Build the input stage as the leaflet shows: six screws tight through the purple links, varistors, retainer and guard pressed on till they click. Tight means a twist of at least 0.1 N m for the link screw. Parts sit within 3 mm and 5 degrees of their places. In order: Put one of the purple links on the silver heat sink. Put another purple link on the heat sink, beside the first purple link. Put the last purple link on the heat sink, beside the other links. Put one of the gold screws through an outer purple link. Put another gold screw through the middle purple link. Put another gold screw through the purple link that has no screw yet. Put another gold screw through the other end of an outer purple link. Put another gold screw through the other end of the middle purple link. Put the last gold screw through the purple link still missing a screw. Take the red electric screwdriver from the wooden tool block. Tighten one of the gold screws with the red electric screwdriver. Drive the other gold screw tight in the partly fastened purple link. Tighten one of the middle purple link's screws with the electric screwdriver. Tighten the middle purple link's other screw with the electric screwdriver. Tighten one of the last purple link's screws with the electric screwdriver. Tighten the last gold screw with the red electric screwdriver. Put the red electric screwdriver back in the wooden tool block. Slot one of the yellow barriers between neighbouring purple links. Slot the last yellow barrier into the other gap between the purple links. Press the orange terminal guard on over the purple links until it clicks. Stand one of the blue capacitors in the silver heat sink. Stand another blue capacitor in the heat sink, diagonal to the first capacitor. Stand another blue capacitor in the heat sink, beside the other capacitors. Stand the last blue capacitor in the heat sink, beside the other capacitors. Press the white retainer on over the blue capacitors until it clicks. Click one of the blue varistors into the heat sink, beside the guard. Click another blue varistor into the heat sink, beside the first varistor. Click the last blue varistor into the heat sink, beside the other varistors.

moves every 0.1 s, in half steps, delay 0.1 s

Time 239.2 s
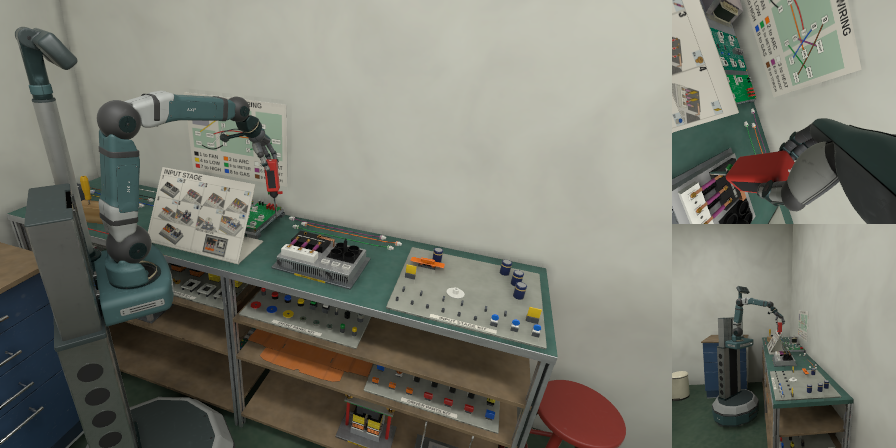C527 R445624604542590486510511599037t522518624i523569626m505571625e368570514

R391452527502480504500
R388454527500480503500
R388458527500478503500
R386466533500476503500
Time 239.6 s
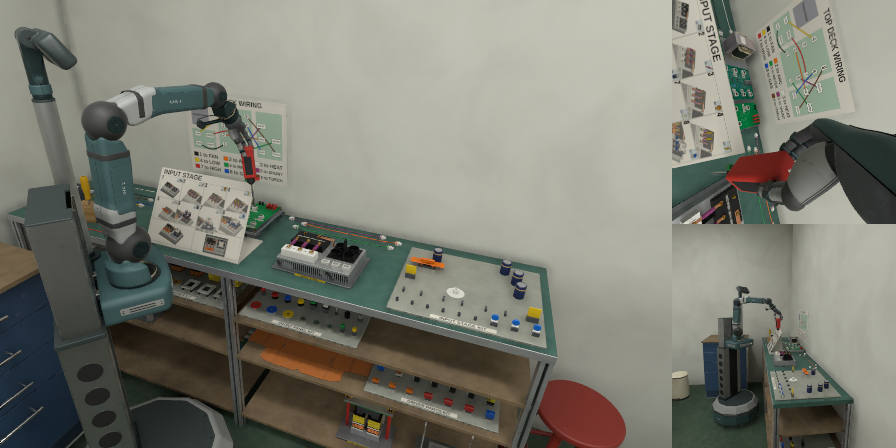C527 R424615609542590492495511599037t522518624i523569626m505571625e363570508

R385476537500476503500
R383484539502476504500
R383492539500474503500
R382498537500474503500
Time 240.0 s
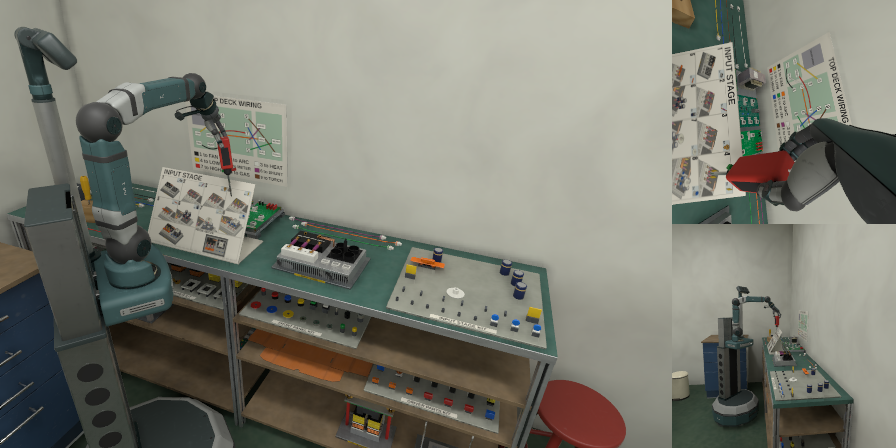C527 R402611617541591500478510597037t522518624i523569626m505571625e363570506

R379500535500474503500
R377500533500474503500
R379498532499474504500
R380500533499476504500t501540486
